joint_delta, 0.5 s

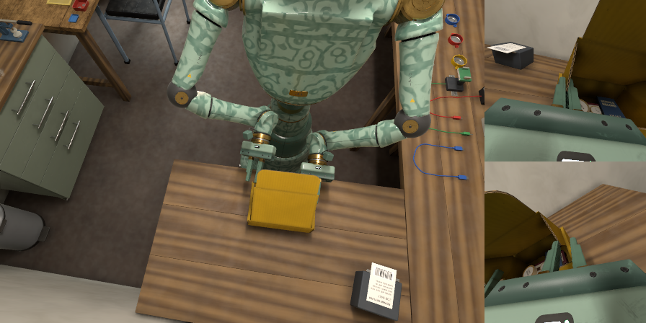R joints 46 28 -108 106 4 -115 -15, 416 -119 972, 95 -9 -30, -16 -96 -24, 20. L joints 50 20 -118 88 -7 -108 -22, 461 93 955, 100 -3 -9, -3 -100 -2, 2. Torso joints 488. Base. Camera 719 -89 1893, -36 -7 -93, -13 99 -3

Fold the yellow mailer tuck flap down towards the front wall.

R539592620658685535497500 L499500499499498499502498 B500500500
